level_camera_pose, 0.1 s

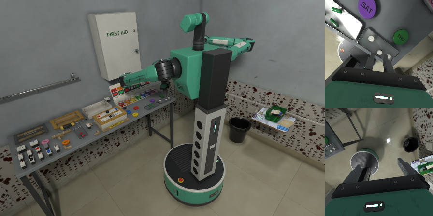R 367 530 1669, 0 100 0, 87 0 49, 110. L 0 783 1504, 1 100 -1, 37 1 93, 26. Base. Camera 1605, -2 53 85, 100 3 0
R592633667500600500587500549110 L500696626501600499537501593026 B500500500

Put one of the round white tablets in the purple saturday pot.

R592632667 L501697626502600499545500589026
